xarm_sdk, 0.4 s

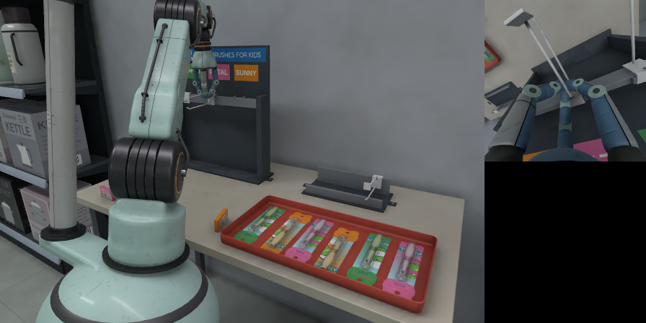R 499 297 310, 2 0 -100, 83 56 2, 0, tips 0 -8 146, 7 4 146, -7 4 146. Base. Camera -431 -480 493, 78 53 -34, 55 -83 -3
arm.set_servo_cartesian([498.7, 296.9, 310.2, 179.0, 0.5, 123.8])
arm.set_gripper_position(0)
arm.move_thumb(0.0, -7.7, 146.1)
arm.move_index(6.8, 3.8, 146.0)
arm.move_middle(-6.8, 3.9, 146.3)
base.move(0.0, 0.0, 0.0)

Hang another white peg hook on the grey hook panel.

arm.set_servo_cartesian([498.3, 297.0, 309.5, 179.0, 0.5, 123.8])
arm.set_gripper_position(181)
arm.move_thumb(0.0, -22.7, 146.5)
arm.move_index(20.1, 11.5, 146.5)
arm.move_middle(-20.3, 11.8, 146.9)
base.move(0.0, 0.1, 0.0)
